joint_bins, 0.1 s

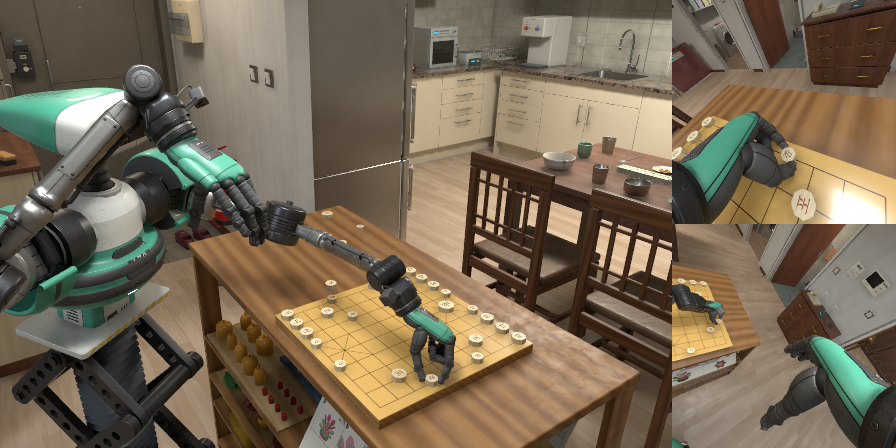R joints 121 46 -64 99 -97 107 -129, 465 -171 428, 0 0 -100, 100 0 0, 96, tips 15 -12 123, 21 106 124, 4 106 125, -13 107 122, -28 104 102. L joints 78 17 -68 50 52 -51 49, 734 82 40, 6 -31 -95, -99 -15 -1, 10, tips 16 -28 124, 15 -63 126, 7 -45 65, -10 -42 58, -21 -41 53. Torso joints 253. Base. Camera 892 -798 751, -35 85 -40, 93 37 -2

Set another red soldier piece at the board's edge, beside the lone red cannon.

128 128 128 128 128 128 128 255 128 128 128 128 128 128 128 128 128 128 128 128 128 128 128 128 128 128 128 128 128 128 0 127 130 128 127 127 129 128 128 128 128 128 128 128 128 128 128 128 128 128
